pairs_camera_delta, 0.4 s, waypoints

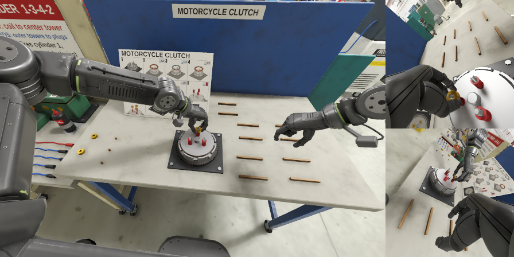R 288 39 443, 0 66 75, -90 -33 29, 27, tips 13 12 105, 12 66 105, 5 37 62, -8 34 55, -18 33 50. L 20 3 549, 0 66 75, -93 27 -24, 14, tips 18 -26 104, 20 -53 105, 3 -52 104, -8 -34 49, -18 -33 44. Base. Camera 509, 0 -66 -75

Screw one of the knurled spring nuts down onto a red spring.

R: position x=+0 y=+0 z=+0 grip=+1 thumb thumb_x=+0 thumb_y=+0 thumb_z=+0 index index_x=+0 index_y=+0 index_z=+0 middle middle_x=-1 middle_y=+0 middle_z=+0 ring ring_x=+1 ring_y=+0 ring_z=+0 little little_x=+0 little_y=-1 little_z=+0 | L: position x=+1 y=+0 z=-1 rotation rx=+0.0 ry=+0.1 rz=+0.2 grip=-13 thumb thumb_x=-6 thumb_y=-9 thumb_z=-3 index index_x=-1 index_y=+6 index_z=-2 middle middle_x=+2 middle_y=+3 middle_z=-1 ring ring_x=+0 ring_y=-1 ring_z=-1 little little_x=+0 little_y=-2 little_z=-1 | base forward=+0 left=+0 turn_left=+0.0
